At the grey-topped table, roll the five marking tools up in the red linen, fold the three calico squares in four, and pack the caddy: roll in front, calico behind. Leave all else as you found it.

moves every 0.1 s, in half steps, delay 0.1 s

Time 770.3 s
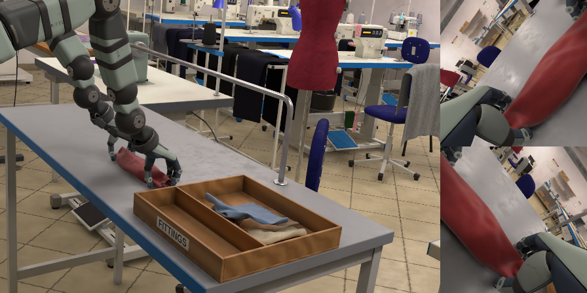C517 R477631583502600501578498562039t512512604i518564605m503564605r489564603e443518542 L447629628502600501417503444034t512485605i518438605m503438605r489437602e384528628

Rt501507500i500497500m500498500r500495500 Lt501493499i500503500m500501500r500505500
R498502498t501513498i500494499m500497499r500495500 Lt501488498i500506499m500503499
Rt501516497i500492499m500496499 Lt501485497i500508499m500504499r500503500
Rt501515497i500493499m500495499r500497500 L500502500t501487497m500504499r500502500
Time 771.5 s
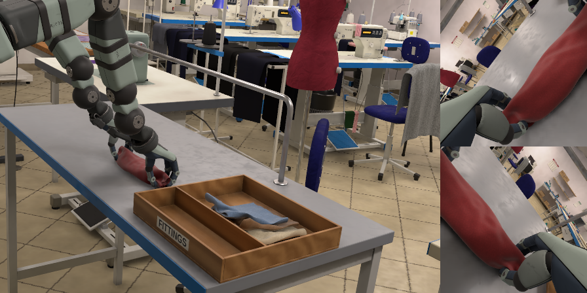C517 R477631583502600501578498562018t513526603i518556605m503557605r489553603e443519542 L447630628502600501417503444017t513474603i518446604m503443605r489447602e384528628

Rt500497501i500502500r500504500 Lt500503501i500498501r500497500
Rt500496501r500505500 Lt500504501r500496500
Rt500498501i500500501m500499500r500503500 Lt500502501i500501500m500501500r500498500
Rt500501500i500499500r500498500 Lt500499500r500502500
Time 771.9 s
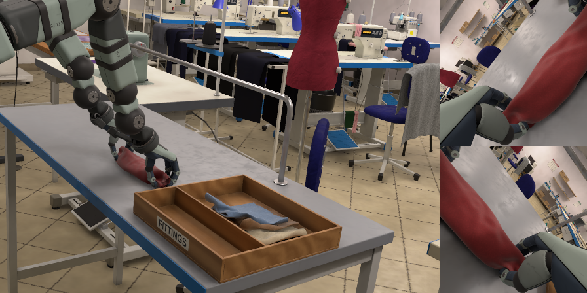C517 R477631583502600501578498562020t513525603i518557605m503557605r489556603e443519542 L447629628502600501417503444018t513475604i518444605m503443605r489444602e384528628

Rt500506499i500495499m500498500r500495500 Lt500493499i500505499m500502500r500505500
Rt501512497i500492498m500496499 Lt501488497i500507498m500503499
R498500498 Li500507498m500503499r500503500
Rt501509497m500497499r500498500 Lt501492497i500505498m500503499r500503500
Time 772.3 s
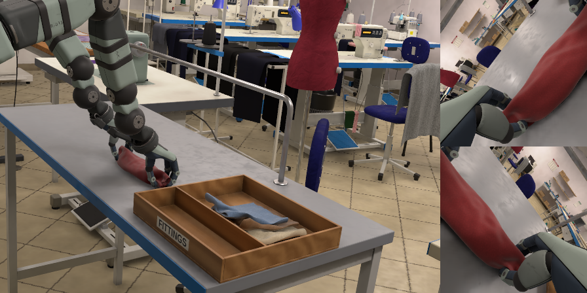C517 R477631583502600501578498562009t513531602i518551604m503554604r489552603e443519542 L447630628502600501417503444007t513467602i518450604m503445604r489448602e384528628

R498500498t500505499i500497499m500498500r500497500 Lt500497499i500502500
R498500498t500500501i500499500 L496502498t500501500i499500500
Rt499497502i500500501m500500501 Lt499503502i500499501m500500501
Rt499496502r500498500 Lt499504502r500501500
